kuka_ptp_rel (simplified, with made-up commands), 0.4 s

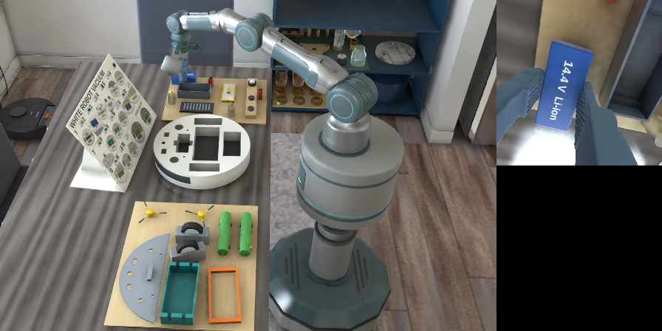R joints 39 73 38 0 70 -36, 612 -478 801, 0 1 -100, 5 100 1, 41. Torso joints 129. Base. Camera 337 1475 2103, 0 -74 -67, -100 -2 2

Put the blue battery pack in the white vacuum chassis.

PTP_REL {A1 -0.15, A2 0.47, A3 -0.83, A4 -0.01, A5 0.37, A6 0.16}
GRIP(29.0)
